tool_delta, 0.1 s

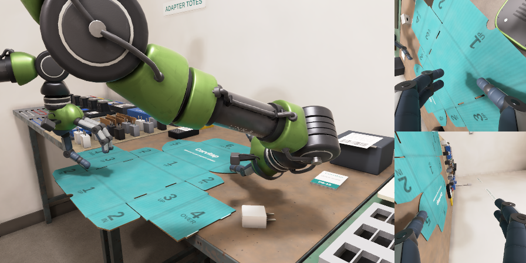R 83 197 638, -42 -2 91, 1 -100 -1, 125, tips 0 -72 146, 12 71 146, -12 71 146. L -264 235 675, 59 80 -10, -79 60 14, 60, tips 0 40 145, 12 -38 146, -12 -38 146. Base. Camera 299, -1 26 97, 100 3 0

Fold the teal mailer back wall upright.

R500500501498502499500t500500500i500500501m500500501 L539518524502500500500t500500500i500499500m500499500 B500500500
